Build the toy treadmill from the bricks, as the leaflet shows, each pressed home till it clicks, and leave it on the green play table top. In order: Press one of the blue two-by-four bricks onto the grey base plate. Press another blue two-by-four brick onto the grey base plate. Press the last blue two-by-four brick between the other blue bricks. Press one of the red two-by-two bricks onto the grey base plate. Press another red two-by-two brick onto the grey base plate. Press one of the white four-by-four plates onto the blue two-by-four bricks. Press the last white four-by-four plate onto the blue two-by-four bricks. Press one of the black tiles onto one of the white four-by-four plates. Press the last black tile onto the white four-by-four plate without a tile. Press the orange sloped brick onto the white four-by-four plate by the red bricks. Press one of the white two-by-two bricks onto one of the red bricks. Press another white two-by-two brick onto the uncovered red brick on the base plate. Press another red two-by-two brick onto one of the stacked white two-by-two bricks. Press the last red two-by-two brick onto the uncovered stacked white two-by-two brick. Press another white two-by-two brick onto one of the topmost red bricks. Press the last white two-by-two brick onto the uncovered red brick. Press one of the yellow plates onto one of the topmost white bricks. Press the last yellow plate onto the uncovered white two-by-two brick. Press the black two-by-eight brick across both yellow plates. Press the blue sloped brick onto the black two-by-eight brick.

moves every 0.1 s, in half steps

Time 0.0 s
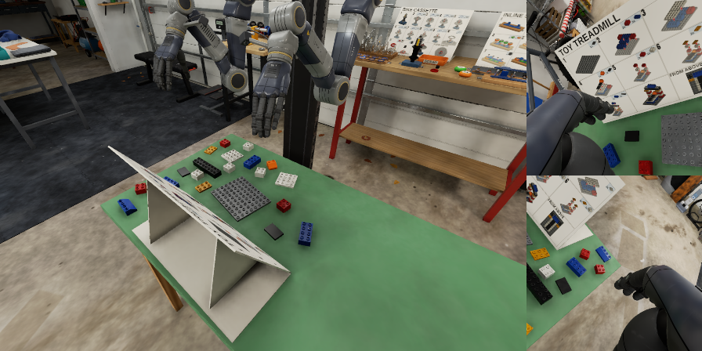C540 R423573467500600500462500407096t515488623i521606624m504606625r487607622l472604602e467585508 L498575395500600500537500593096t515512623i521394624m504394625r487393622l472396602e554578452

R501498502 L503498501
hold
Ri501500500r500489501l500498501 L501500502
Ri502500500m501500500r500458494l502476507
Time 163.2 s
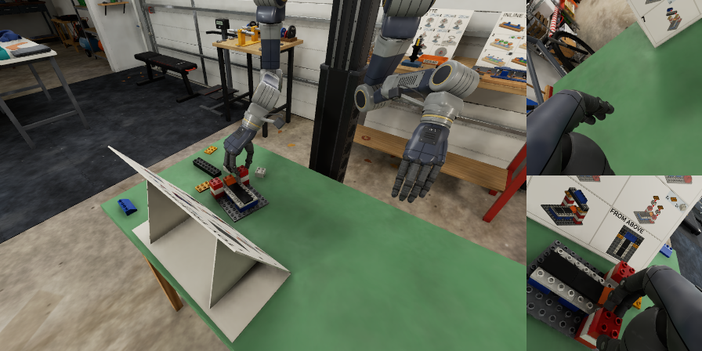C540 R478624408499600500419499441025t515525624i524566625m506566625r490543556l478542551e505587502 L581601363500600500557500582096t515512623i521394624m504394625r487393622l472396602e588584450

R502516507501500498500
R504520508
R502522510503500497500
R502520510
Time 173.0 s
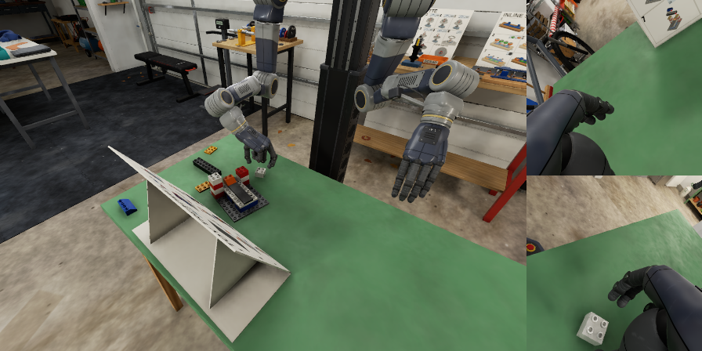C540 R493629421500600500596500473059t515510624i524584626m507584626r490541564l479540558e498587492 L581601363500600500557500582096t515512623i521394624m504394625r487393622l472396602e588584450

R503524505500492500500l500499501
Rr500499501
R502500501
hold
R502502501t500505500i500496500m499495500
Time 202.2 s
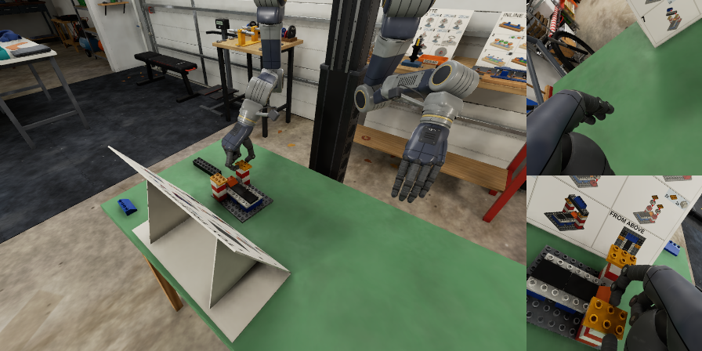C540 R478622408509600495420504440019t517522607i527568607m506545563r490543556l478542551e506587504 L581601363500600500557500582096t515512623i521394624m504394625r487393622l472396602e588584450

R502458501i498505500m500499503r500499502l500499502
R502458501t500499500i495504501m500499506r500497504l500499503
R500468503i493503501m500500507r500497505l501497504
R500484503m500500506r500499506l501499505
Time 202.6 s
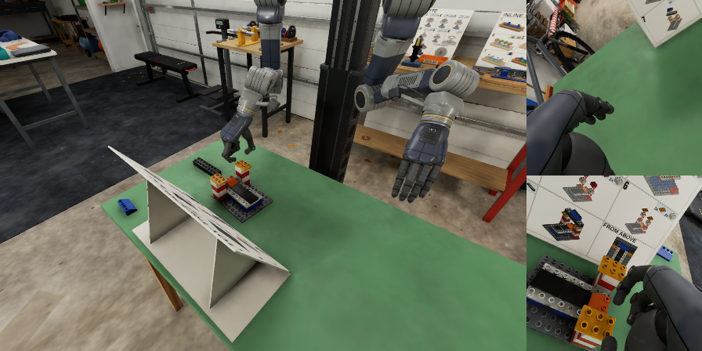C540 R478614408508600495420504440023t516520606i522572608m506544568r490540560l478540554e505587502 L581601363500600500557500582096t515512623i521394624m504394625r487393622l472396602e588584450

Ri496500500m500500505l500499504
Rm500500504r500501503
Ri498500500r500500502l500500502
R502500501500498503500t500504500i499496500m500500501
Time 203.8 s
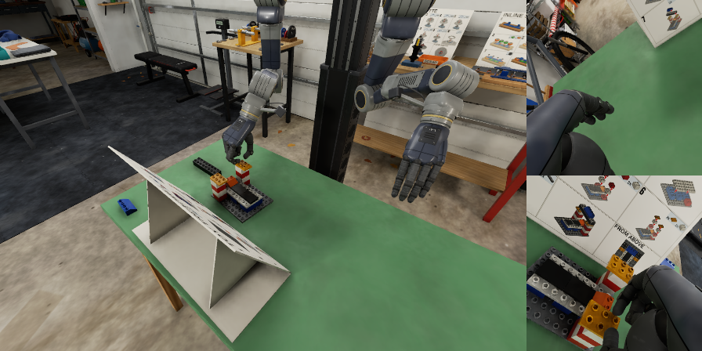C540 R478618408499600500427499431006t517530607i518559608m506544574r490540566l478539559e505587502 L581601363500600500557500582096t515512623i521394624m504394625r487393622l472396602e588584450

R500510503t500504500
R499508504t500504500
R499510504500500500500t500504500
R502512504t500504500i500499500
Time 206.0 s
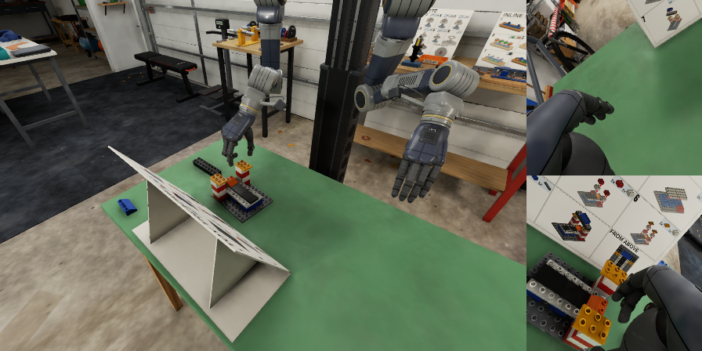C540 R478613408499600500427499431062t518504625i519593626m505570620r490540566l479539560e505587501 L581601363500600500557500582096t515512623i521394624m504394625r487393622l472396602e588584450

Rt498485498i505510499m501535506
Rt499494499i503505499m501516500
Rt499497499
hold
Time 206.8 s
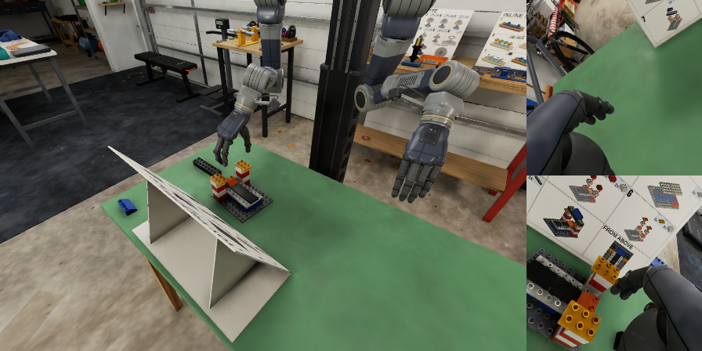C540 R473613411499600500428500431079t515500624i523593626m507596625r490540566l479539560e506587503 L581601363500600500557500582096t515512623i521394624m504394625r487393622l472396602e588584450

R415538557500494500500t500505500i500496500m500489500
R409548560500494500500t500506500i500495500m500495500
R415550557500494500500m500496500
R427546551500494500500i500496500
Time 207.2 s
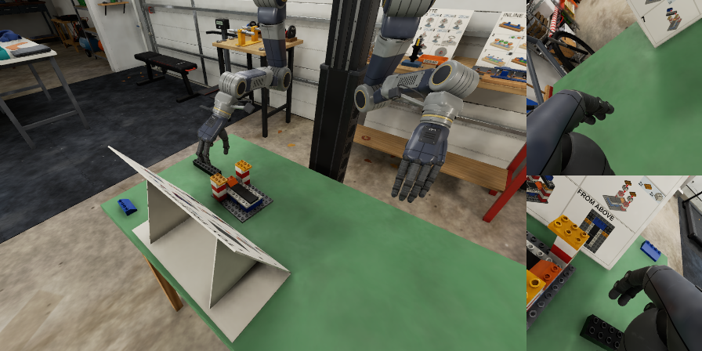C540 R454623423500600500431500427063t515508624i523586625m506586626r490540566l479539560e512586508 L581601363500600500557500582096t515512623i521394624m504394625r487393622l472396602e588584450

R441540540t500505500m500496499
R459532528500498500500t499500500i500499500m500499500
R474524520t500499500
hold
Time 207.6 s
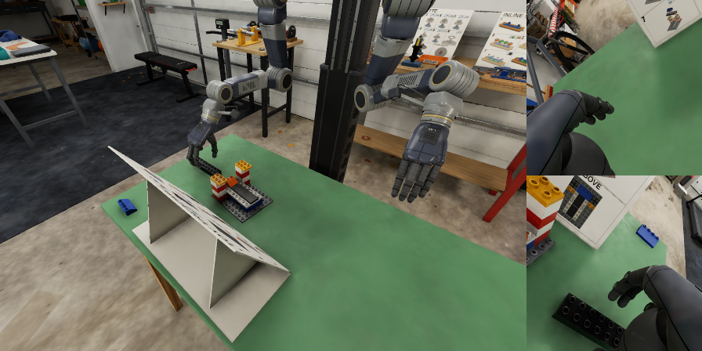C540 R444630430501600500433501426059t515510625i523584626m506584625r490540566l479539560e513586506 L581601363500600500557500582096t515512623i521394624m504394625r487393622l472396602e588584450

R497502503499500502500
hold
hold
R502514501t500506500i500495500m500494500
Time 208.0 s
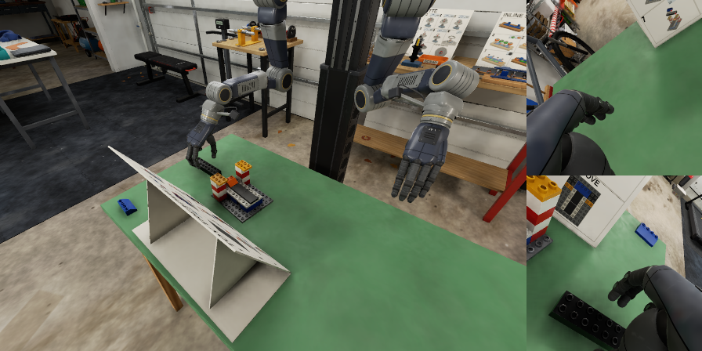C540 R443631430500600500433500426059t515510624i523584626m506584626r490540566l479539560e513586507 L581601363500600500557500582096t515512623i521394624m504394625r487393622l472396602e588584450

R502528501t500512500i500488500m500488500
R503528500t500511500i500488500m500488500
R501518498t500511500i500488500m500487500
R502508501t500510500i500494500m500494500
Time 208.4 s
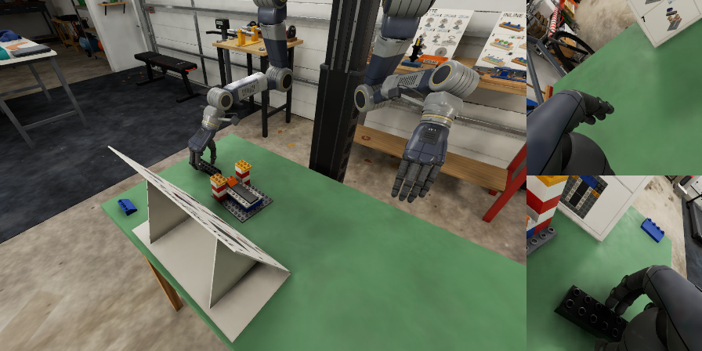C540 R444636430500600500433500426033t515522625i523570626m506570626r490540566l479539560e513586507 L581601363500600500557500582096t515512623i521394624m504394625r487393622l472396602e588584450

R500502503t500503500i500494500m500494500
Rt500505498i500496499m500496498
R500498503t501518495i499490497m499490496r500500498l500500498
R502490501t503531489i498485495m499486494r500500497
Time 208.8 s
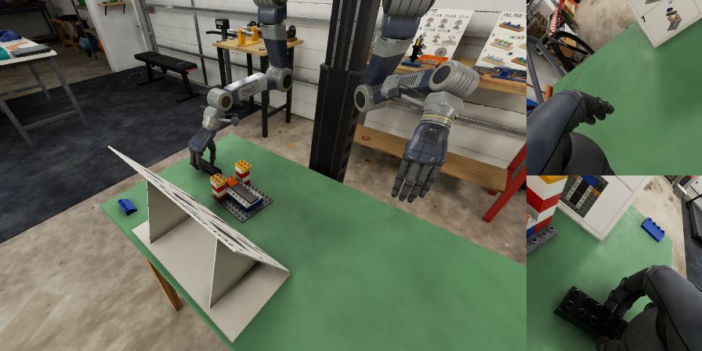C540 R443636430500600500433500426027t515524624i524566625m506566625r491540565l479539559e513586507 L581601363500600500557500582096t515512623i521394624m504394625r487393622l472396602e588584450

R502480501t504534487i498484495m499485493l501500497
R502466501t504535486i498483494m499483493r500500497
R502460501t504534487i498482494r499500497l501501497
R500472500t504533487
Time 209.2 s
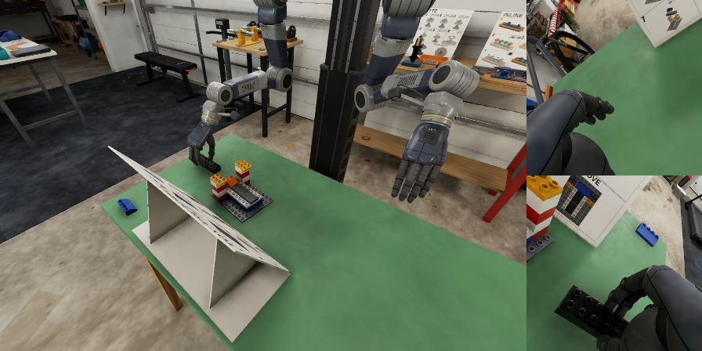C540 R444630430500600500433500426025t515526624i524566625m506566625r490540562l479540556e513586507 L581601363500600500557500582096t515512623i521394624m504394625r487393622l472396602e588584450

Rt503531489i498484495m500484494r500500497l500500498
Rt503528491i498486496m500486495l500500498
Rt502525492i498487496m500487495r500501497l500500498
R502494501500498500500t502521494i498489497m500489496l500501498
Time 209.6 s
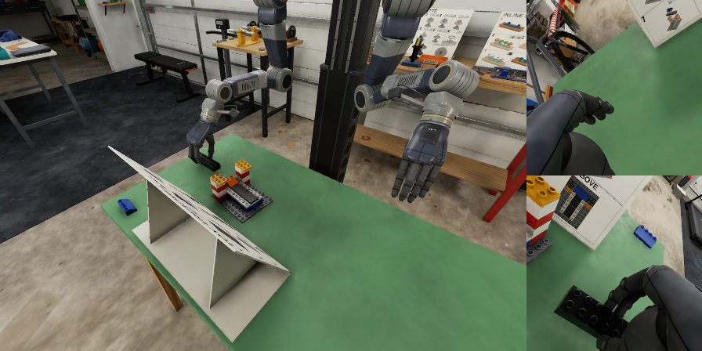C540 R443629430500600500433500426026t515525624i524566625m506566625r490540558l479540553e513586506 L581601363500600500557500582096t515512623i521394624m504394625r487393622l472396602e588584450

R510476500500486500500t502520494
R521458497500472500500t502519494i499490497m499490496r500501499l500501499
R536450488500458500500l500501499
R546450481500446500500t502524492i499487496m499488495r500501499
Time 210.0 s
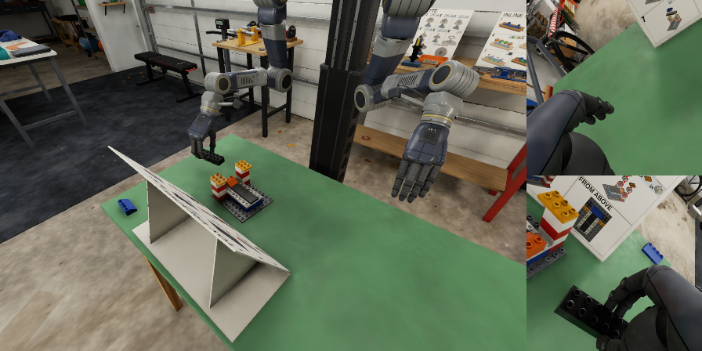C540 R448622429500600500449500414026t515525624i524566625m506566625r490542557l478541551e512586506 L581601363500600500557500582096t515512623i521394624m504394625r487393622l472396602e588584450

R550458477501440498500t503530490i498485495m500486494r499501499
R548466472501440498500t503532488i498484495m500484494
R544472469501440498500
R542474465500438500500
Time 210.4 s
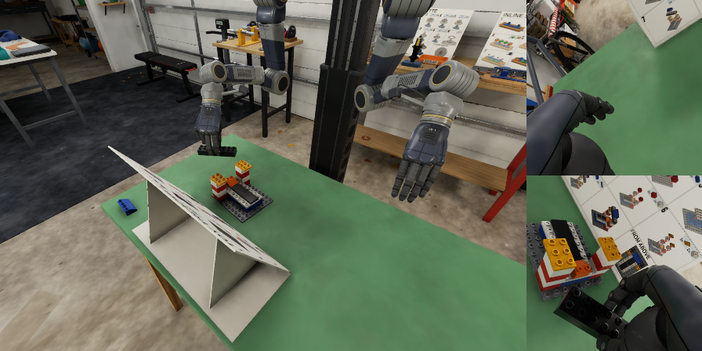C540 R458614423500600501491501400025t515525624i524566625m507566625r490542556l478542551e508587500 L581601363500600500557500582096t515512623i521394624m504394625r487393622l472396602e588584450

R540476461498438499500t503530489i497485495m498485493
R537478458500440497500t503528491i497486496m498485494
R532480451501440498500t503526492i498487496m499487495
R530484447500442500500t502524492
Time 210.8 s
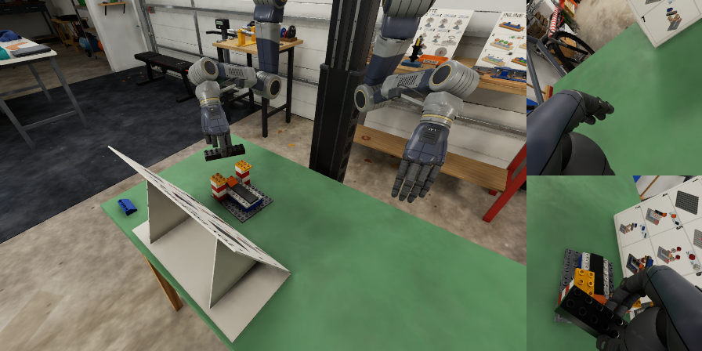C540 R465610414500600501532501405026t515525624i523566625m506566625r490542556l478542551e499586489 L581601363500600500557500582096t515512623i521394624m504394625r487393622l472396602e588584450

R524490445500448500500t502523493i499488497m500489496
R520496447500456500500t502522494i499489497m499489496
R511506458500468500500
R504516473498480499500
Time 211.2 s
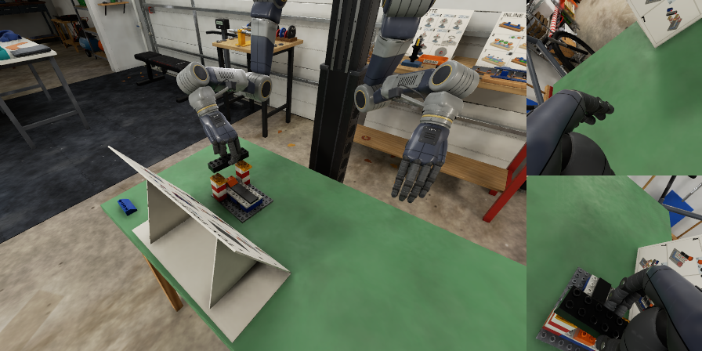C540 R470609401499600502566502425026t515525624i524566625m506566625r490542556l478542551e490583477 L581601363500600500557500582096t515512623i521394624m504394625r487393622l472396602e588584451

R502512488498490499500
R501504498
R502500501499500502500t502524493i498488497
hold
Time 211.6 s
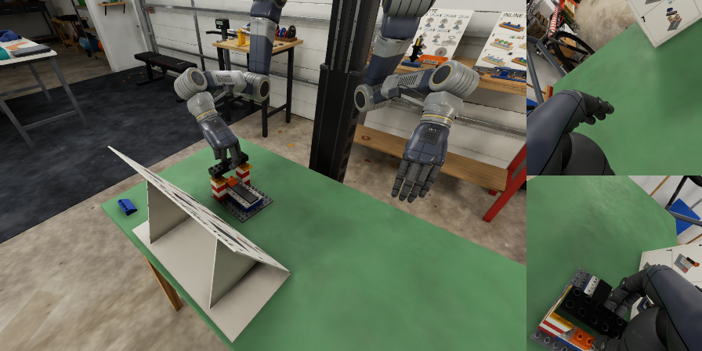C540 R470611399499600501569501428026t515525624i524566625m506566625r490542556l478542551e489582476 L581601363500600500557500582096t515512623i521394624m504394625r487393622l472396602e588584451

hold
R500504503
R500510503
R500512503t502522493
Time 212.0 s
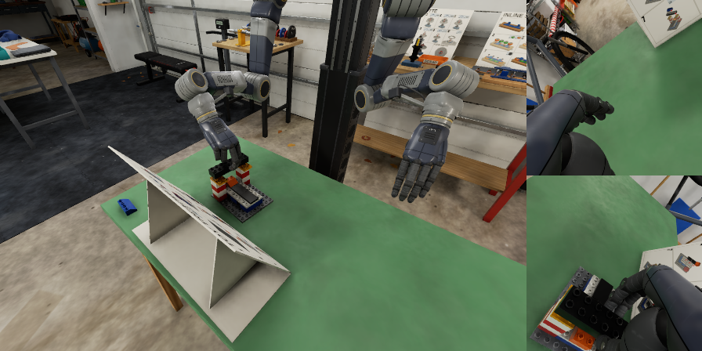C540 R470612400499600501569501428026t515525624i523566626m506566625r490542556l478542551e490582476 L581601363500600500557500582096t515512623i521394624m504394625r487393622l472396602e588584451

R500510503
hold
hold
R500502503t502523493i499488496m500488495
R500504503
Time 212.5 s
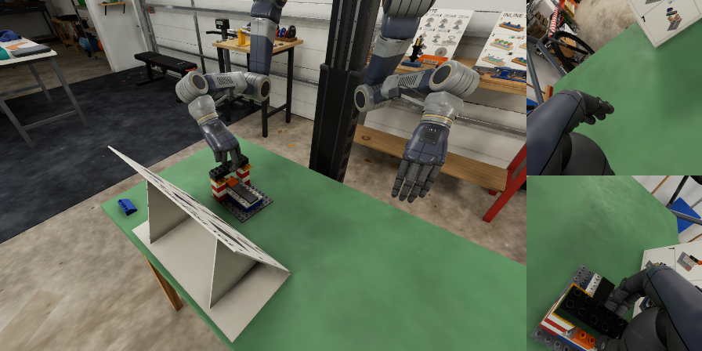C540 R470613400499600501569501428026t515525624i523566626m506566625r490542556l478542551e490583477 L581601363500600500557500582096t515512623i521394624m504394625r487393622l472396602e588584451

R499504504
R498502506t502525492i498487496
Rt502526491m499487495
R499502502
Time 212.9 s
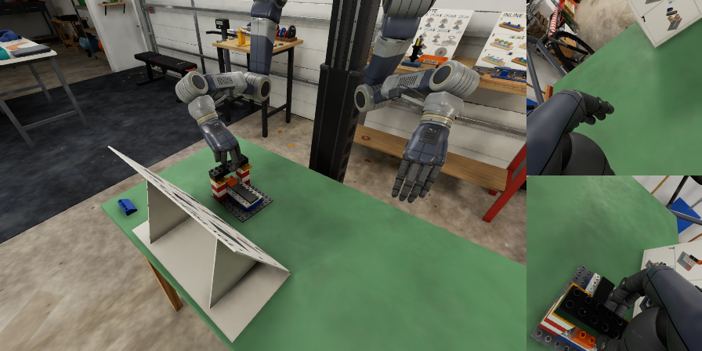C540 R470613400499600501569501428026t515525624i524566625m507566625r490542556l478542551e490583477 L581601363500600500557500582096t515512623i521394624m504394625r487393622l472396602e588584451

R503502500t502527491
R504502498
R506502499i498486496
R504502501
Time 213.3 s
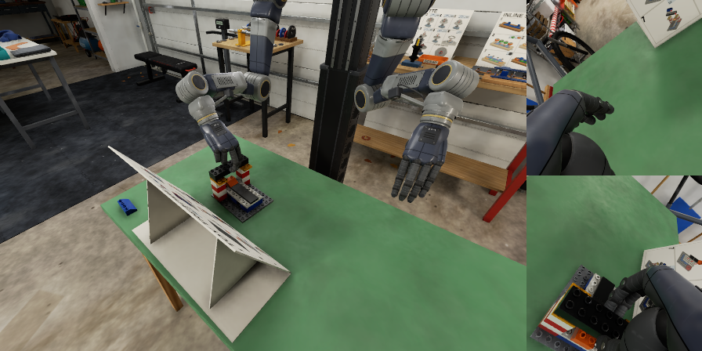C540 R470613400499600501569501428026t515525624i523566625m507566625r490542556l478542551e490583477 L581601363500600500557500582096t515512623i521394624m504394625r487393622l472396602e588584450

R502502504i499487496
R499502507t503526492
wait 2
R500502503
Rt503525492i498488496m499488495
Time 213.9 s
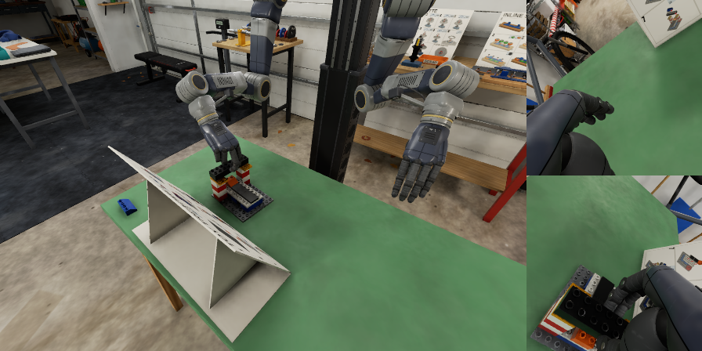C540 R470613400499600501569501428026t515525624i524566625m506566625r490542556l478542551e490583477 L581601363500600500557500582096t515512623i521394624m504394625r487393622l472396602e588584450

R502502501
hold
Rt503526491i498487496
hold
Rt504531489i498485495m499485494r500501500
R502504501t504534487i498483494m499484493
R502508501
R500512503t504535486
R502516504
R502520504502500501500
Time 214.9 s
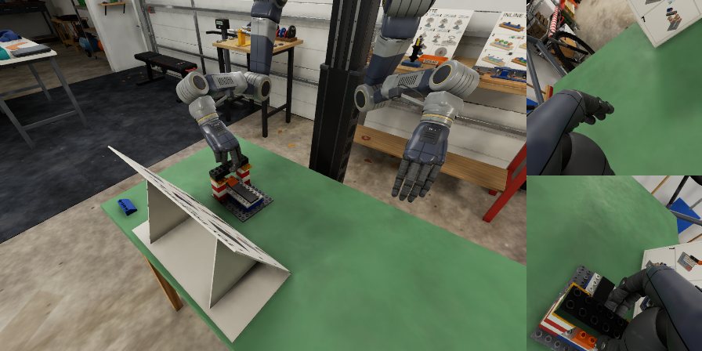C540 R470614400499600500569501428025t515525624i524565625m506565625r490543556l478542551e490583477 L581601363500600500557500582096t515512623i521394624m504394625r487393622l472396602e588584450

R502524507
R504528508
R504530508504500501500
R502528510
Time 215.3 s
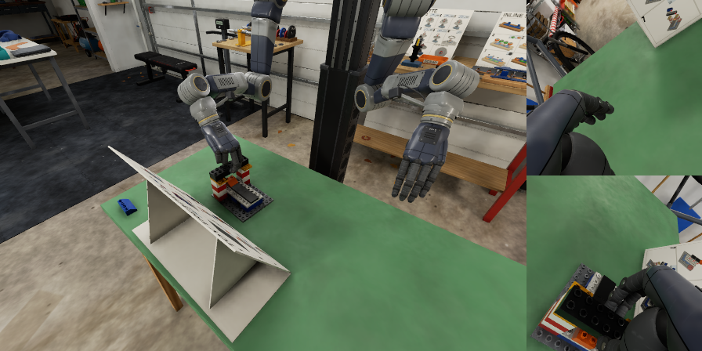C540 R471615400498600500569502428025t515525624i524565625m506565624r490543556l478542551e490583477 L581601363500600500557500582096t515512623i521394624m504394625r487393622l472396602e588584450

hold
hold
R499514504503498497500t503527492i498488497m500488496
R497502500501498496500t501509498i499496499m500496499
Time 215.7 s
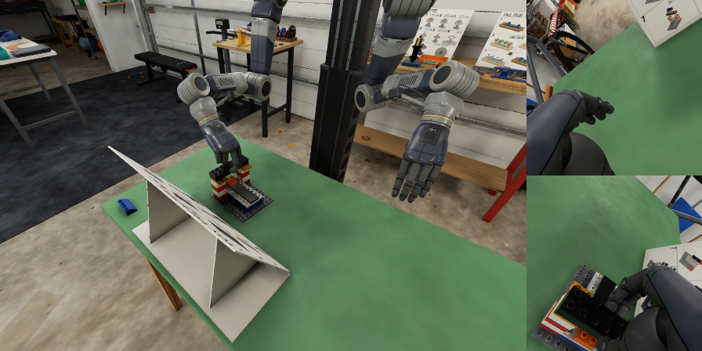C540 R470615400498600500570502428026t515524624i523565625m506565625r490543556l478542551e490583477 L581601363500600500557500582096t515512623i521394624m504394625r487393622l472396602e588584450

R498500499t500499500i500501500m500501500
R500498500t499498500i500502500m500502500
R500478503t499497500i500503500m500503500
R500454503t500497500i500504500m500504500
